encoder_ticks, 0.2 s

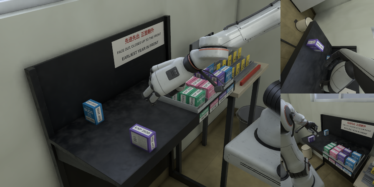R joints -64 -22 131 -62 49 -3, 380 316 143, 59 -34 -74, 39 92 -11, 57, tips 21 28 177, 34 106 178, 9 105 178, -14 57 94, -30 55 84. Torso joints 447. Base. Camera -262 942 651, 68 -55 -48, -66 -75 -8
1317,1797,3535,1340,2608,2010,57,21,28,177,34,106,178,9,105,178,-14,57,94,-30,55,84,447,0,0,2048

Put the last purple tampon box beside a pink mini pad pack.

1236,1844,3544,1216,2539,2105,57,21,28,177,34,105,178,9,105,178,-14,57,93,-30,55,84,447,0,0,2048
